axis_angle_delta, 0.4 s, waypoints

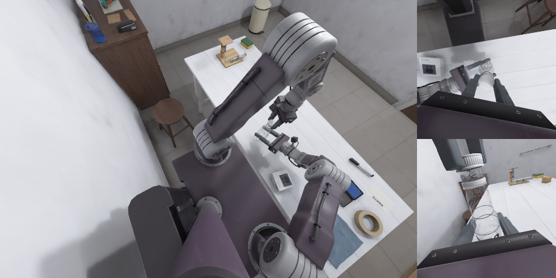R 401 202 76, -21 94 -26, 98 22 0, 59. L 406 186 206, 0 0 -100, 38 93 0, 40. Camera -32 50 826, 17 32 -93, 88 -48 0

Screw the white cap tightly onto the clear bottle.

right position: 0.0 0.0 -0.1; rotation: -0.42 -0.90 -0.04 0.1; gripper: 4.9
left position: 0.0 0.1 -1.1; gripper: 3.0
